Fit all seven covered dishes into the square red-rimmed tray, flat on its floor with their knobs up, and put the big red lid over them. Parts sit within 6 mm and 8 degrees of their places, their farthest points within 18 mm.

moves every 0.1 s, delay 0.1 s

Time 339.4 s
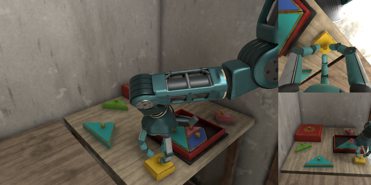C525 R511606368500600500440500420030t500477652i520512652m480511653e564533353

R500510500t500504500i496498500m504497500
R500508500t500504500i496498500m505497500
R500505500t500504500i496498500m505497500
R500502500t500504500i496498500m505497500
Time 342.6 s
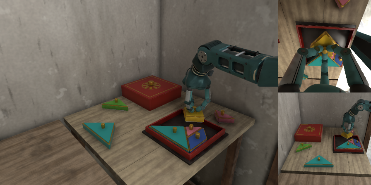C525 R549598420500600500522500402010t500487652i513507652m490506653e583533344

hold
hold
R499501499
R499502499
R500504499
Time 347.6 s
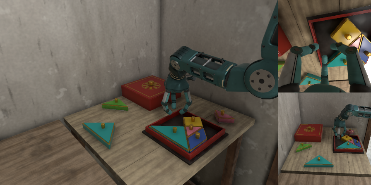C525 R533604430500600500501500400038t500473652i524514652m477514652e573544360

Re499519501
Re499520502
Re498520502
Re498520503
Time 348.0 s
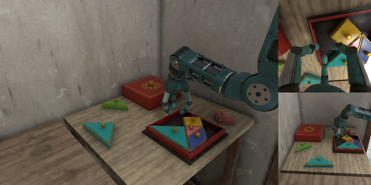C525 R533604430500600500501500400038t500473652i524514652m477514652e573552360

Re498520503
Re497520504
Re497520505
Re496520505
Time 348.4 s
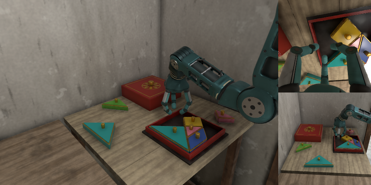C525 R533604430500600500501500400038t500473652i524514652m477514652e572561361

Re496520506
Re496520506
Re495519507
Re495519507
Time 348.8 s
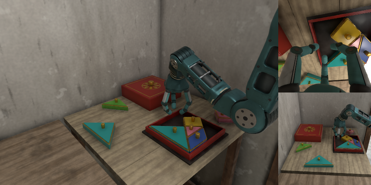C525 R533604430500600500501500400038t500473652i524514652m477514652e570570363

Re494519508
Re494519509
Re493518509
Re493518509
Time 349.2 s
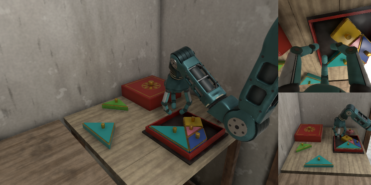C525 R533604430500600500501500400038t500473652i524514652m477514652e568578366

R500500500e493518510
Re494515509
Re495512508
Re495509507
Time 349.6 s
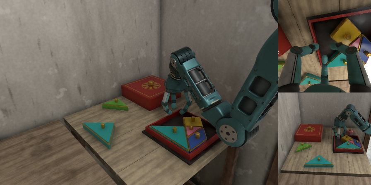C525 R533604430500600500501500400038t500473652i524514652m477514652e565586370

R500501500e496508505
Re497507504
hold
Re498504503
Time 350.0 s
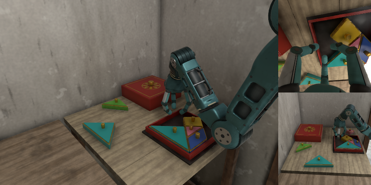C525 R533604430500600500501500400038t500473652i524514652m477514652e563590373

hold
hold
hold
hold
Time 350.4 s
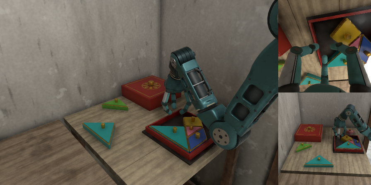C525 R533604430500600500501500400038t500473652i524514652m477514652e563591373

R498499502
R493497505500498500500
R484495511500496500500
R474494517500493500500
R466493522500491500500
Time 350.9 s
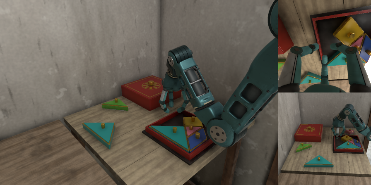C525 R529602432500600500504500400038t500473652i524514652m477514652e560589376

R463494525500490500500
R461496527500490500500
R461497527500490501500
R461498526501490501500
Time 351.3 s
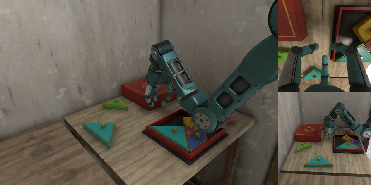C525 R513600442501600500518499402038t500473652i524514652m477514652e550583386

R461499526501490501500
R460500527501490500500
R460501527501490501500
R461502527501490501500
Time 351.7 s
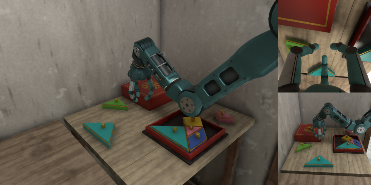C525 R495599453501600500533499406038t500473652i524514652m477514652e540573394

R462502526500490501500
R463503525500490501500
R466505523501491501500
R473506518501493501500
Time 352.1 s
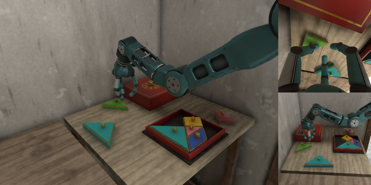C525 R478600464501600499547499412038t500473652i524514652m477514652e530559403

R481505513501495501500
R490505508
R496504504501499501500
R499503501
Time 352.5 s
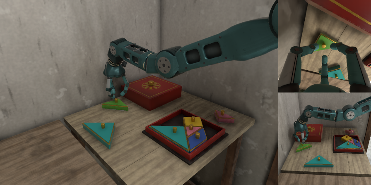C525 R469603470500600500554499416038t500473652i524514652m477514652e525547408

hold
hold
hold
R500502500t500504500i496498500m504498500
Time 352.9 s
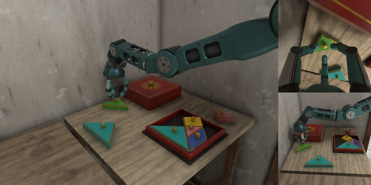C525 R469603470500600500554500416038t500473652i524514652m477514652e525547408

R501504500
R501507500t500504500i496497500
R501510500t500504500i496497500m504498500
R500511500t500504500i496497500m504498500
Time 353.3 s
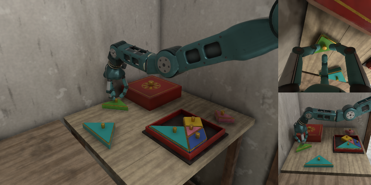C525 R469606470500600500554500416029t500477652i520511653m480512652e525547408

R500511500t500504500i496497500
R500508500t500504500i495497500m504498500
R500505500t500504500i495497500m504498500
R500503500t500504500i495497500m504498500
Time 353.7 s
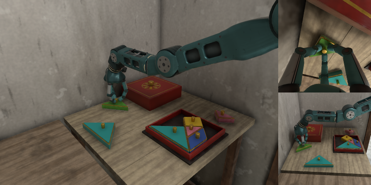C525 R469610470500600500554500416019t500482652i515509653m484509652e525547408

Rt500504500i495497500m504498500
Rt500504500i495497500m504498500
Rt500501500i498499499m501499500
Rt500504497i493496495m506496496
R500500500t500508495i488493492m511493493
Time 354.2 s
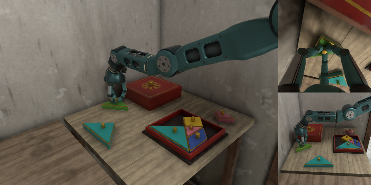C525 R469610470500600500554500416012t500485653i511506654m487508653e524546408

R500496500t500510494i486492491m514492491
R500491500m513493492
R502487498500501500500t500509496
R506484496500502500500m512493493
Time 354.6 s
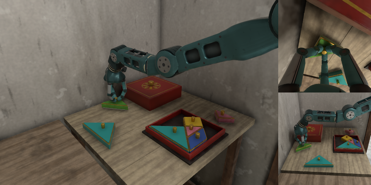C525 R469609470500600500554500416009t500486651i510506652m488507652e525547408

R513483491500505500500
R521483486500509500500
R527483482500512500500
R530482480499513500500
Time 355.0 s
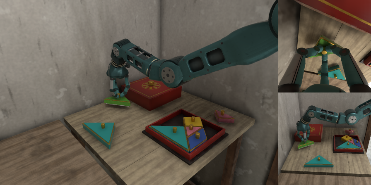C525 R474602467500600501547501412010t500486652i510506652m488507652e528556404

R528483481499512499500
R522485485499510499500
R513487491499506499500
R507490496500503499500
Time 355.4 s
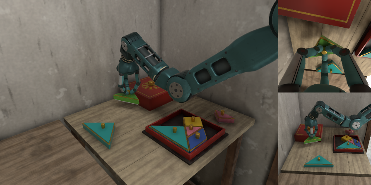C525 R486595459499600500531501405010t500486652i510506652m488507652e533565399

R503494499
hold
R500499500
hold
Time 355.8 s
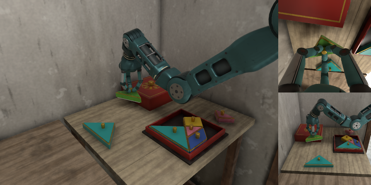C525 R488592458500600500529500404010t500486652i510506652m488507652e534566399

hold
R500500500
Re501497499
R500500500e502495498
Re503493497
Re503492497
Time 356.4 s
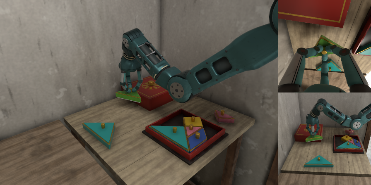C525 R488592458500600500529500404010t500486652i510506652m488507652e534564399

Re504490496
Re504488496
Re504486496
Re504486496
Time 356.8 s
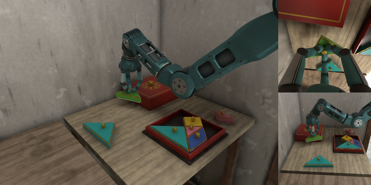C525 R488592458500600500529500404010t500486652i510506652m488507652e535560397

Re504486496
Re504485496
Ri488493493m512492493e504484496
Re503484497
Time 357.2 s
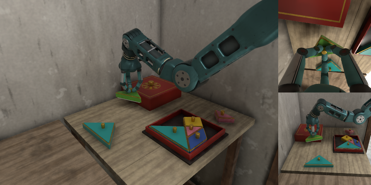C525 R488592458500600500529500404010t500486652i510506652m488507652e537553396

Re503485497
Rm512492493e502486498
R500499500m512492493e502488498
R500499500500500501500m512492493e501491499
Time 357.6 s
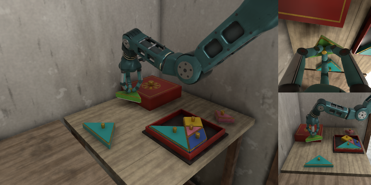C525 R488592458500600500529500404010t500486652i510506652m488507652e538546394

Rm512492493e501493499
Rm512491493
Rm512491493
Rm512491493
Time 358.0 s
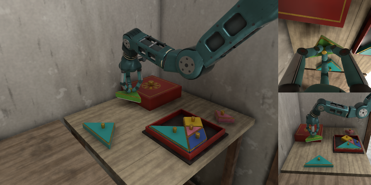C525 R488592458500600500529500404010t500486652i510506652m488507652e539543394

R500498500m512491493
Rm512491493
Rm512491492
Rm512491492
R503499498500502500500m512491492
R507499495500504500500i488492493m512491493
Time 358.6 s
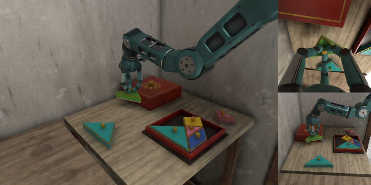C525 R488592458500600500529500404010t500486652i510506652m488507652e539544394

R517499488500507500500i488492493m512491493
R527499482500511500500i488492493m512491492
R535500476500515500500i488492493m512491492
R540500473500517500500i488492493m512491492
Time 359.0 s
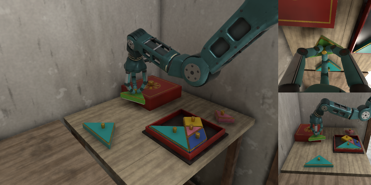C525 R495592453499600500518500402010t500486652i510506652m488507652e543549389

R541500472499518500500i488492493m512491493
R541500472499518499500i488492493m512491493
R541500472499518499500i488492493m512491493
R542500472499518500500i489492493m512491492
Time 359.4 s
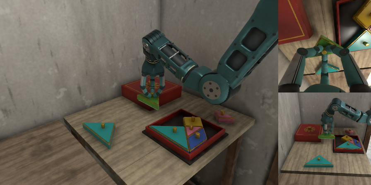C525 R513592442499600501492501400010t500486652i510506652m488507652e554558379

R542500472499518500500i489492493m512491492
R542500472499518499500i489492493m512491492
R541500473499518499500i489492493m512491493
R541501472499519500500i489492493m512491493
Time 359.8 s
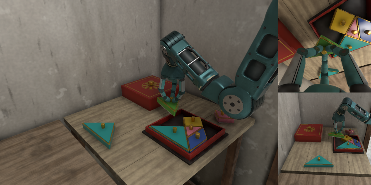C525 R532592430499600501465500406009t500486652i510506652m488507652e565563368

R541502472499519500500i489492493m512491492
R541502473499518499500i489492493m512491492
R539503474500516499500i489492493m512491492
R535505476500515499500i489492493m512491492
